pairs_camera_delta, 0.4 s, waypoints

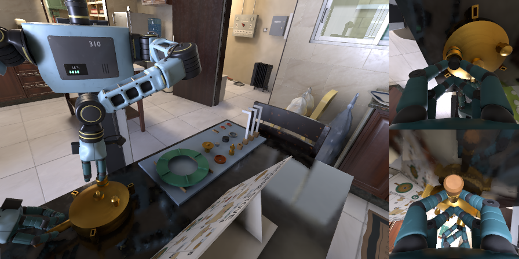R -376 257 479, 66 39 65, -67 -8 73, 15, tips 18 -16 130, 19 14 130, -19 5 131, -19 -5 131. L -313 142 549, -20 89 42, 55 45 -70, 16, tips 19 16 131, 19 -16 131, -19 -6 131, -19 6 131. Base. Camera 1302, 5 -86 -51

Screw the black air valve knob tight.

R: position x=+0 y=+0 z=+0 rotation rx=+0.0 ry=-0.1 rz=+0.0 grip=-15 thumb thumb_x=+0 thumb_y=+13 thumb_z=-5 index index_x=+1 index_y=-21 index_z=-10 middle middle_x=+0 middle_y=-22 middle_z=-12 ring ring_x=+0 ring_y=+22 ring_z=-12 | L: position x=+0 y=-9 z=+15 rotation rx=-3.4 ry=+53.3 rz=+31.9 grip=-16 thumb thumb_x=+0 thumb_y=-9 thumb_z=-3 index index_x=+0 index_y=+14 index_z=-5 middle middle_x=+0 middle_y=+10 middle_z=-6 ring ring_x=+0 ring_y=-11 ring_z=-6 | base forward=+0 left=+0 turn_left=+0.0
